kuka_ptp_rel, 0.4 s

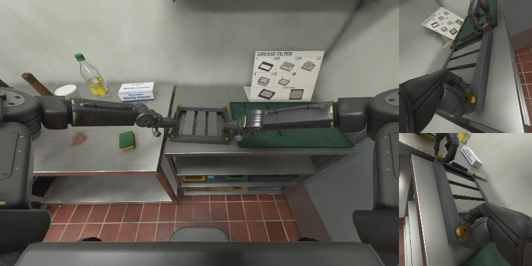R joints 101 42 -131 104 59 -24 47, 535 -140 55, -1 0 -100, 80 61 -1, 20, tips 10 23 104, 20 55 105, 6 56 105, -9 36 47, -18 35 43. L joints 99 40 -128 95 89 -20 8, 553 135 55, 0 1 -100, -66 75 1, 19, tips 13 -21 105, 20 -53 105, 5 -54 105, -9 -36 47, -18 -35 43. Torso joints 789. Base. Head 0 50. Camera 132 -1 574, 63 0 -77, 0 -100 0

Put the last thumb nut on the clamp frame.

R: PTP_REL {A1 -7.16, A2 -4.00, A3 9.50, A4 2.82, A5 -9.57, A6 -29.53, A7 34.74}
R: GRIP(4.7)
R: SET_thumb({thumb_x 0.0, thumb_y -2.4, thumb_z 0.4})
R: SET_index({index_x 0.2, index_y 1.0, index_z 0.1})
R: SET_middle({middle_x -0.2, middle_y 1.3, middle_z 0.6})
L: PTP_REL {A1 -13.25, A2 -3.14, A3 20.47, A4 -17.15, A5 21.51, A6 -28.53, A7 -54.68}
L: GRIP(4.4)
L: SET_thumb({thumb_x -1.3, thumb_y 2.9, thumb_z 0.7})
L: SET_index({index_x -0.3, index_y -2.1, index_z 0.7})
L: SET_middle({middle_x 0.0, middle_y -1.3, middle_z 0.2})
